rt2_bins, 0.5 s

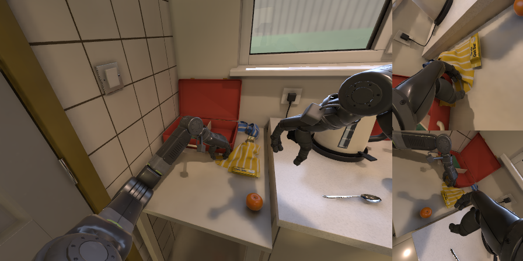R 514 142 1051, 0 0 -100, 43 90 0, 46, tips 15 17 124, 24 77 125, 6 78 125, -10 40 66, -21 39 60. L 568 407 867, 16 12 -98, -78 63 -5, 30, tips 15 -24 124, 23 -69 126, 6 -69 126, -10 -40 66, -21 -39 59. Base. Head 44 26. Camera 114 67 1338, 60 63 -50, 69 -72 -7

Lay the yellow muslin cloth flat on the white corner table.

0 128 128 128 128 128 128 134 128 128 128 128 128 128 128 128 128 128 128 128 128 128 128 130 124 125 128 128 124 176 128 128 128 128 128 128 128 128 128 128 128 128 128 128 128 128 128 128 128 128
